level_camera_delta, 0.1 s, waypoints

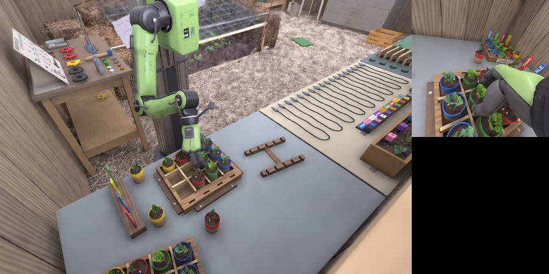R -24 598 504, 25 97 -3, -14 0 -99, 40, tips 15 19 124, 24 74 125, 6 74 125, -10 42 57. Base. Camera 1485, -1 69 72, 100 2 0

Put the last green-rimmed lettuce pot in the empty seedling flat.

R501499499500500500485t500501500i500500501m500499500r500500500 B500500500
